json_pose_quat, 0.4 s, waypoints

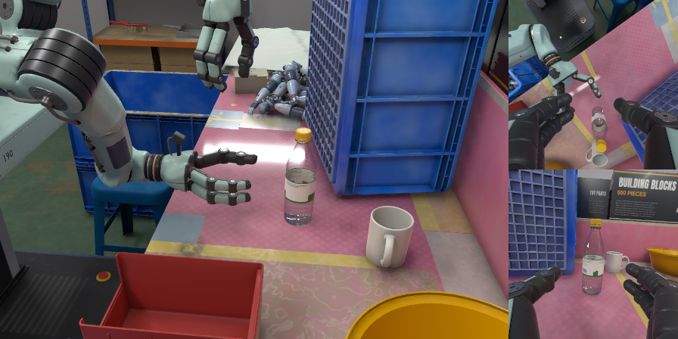R 685 -138 106, 100 0 -1, 0 -100 0, 109, tips 0 -67 177, 15 65 178, -15 65 178. L 646 -64 301, 0 0 -100, 50 87 0, 70, tips 0 47 176, 15 -46 178, -15 -46 178. Camera 792 -991 613, -9 86 -50, 99 10 1
{"right": {"position": [0.685, -0.138, 0.106], "rotation": [0.001, 0.711, 0.000, 0.703], "gripper": 0.109, "thumb": [0.000, -0.067, 0.177], "index": [0.015, 0.065, 0.178], "middle": [-0.015, 0.065, 0.178]}, "left": {"position": [0.646, -0.064, 0.301], "rotation": [0.000, 0.258, 0.966, 0.001], "gripper": 0.070, "thumb": [0.000, 0.047, 0.176], "index": [0.015, -0.046, 0.178], "middle": [-0.015, -0.046, 0.178]}}

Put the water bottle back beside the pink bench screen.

{"right": {"position": [0.679, -0.137, 0.106], "rotation": [0.001, 0.709, -0.001, 0.705], "gripper": 0.110, "thumb": [0.000, -0.067, 0.176], "index": [0.015, 0.066, 0.178], "middle": [-0.015, 0.066, 0.178]}, "left": {"index": [0.015, -0.045, 0.178]}}
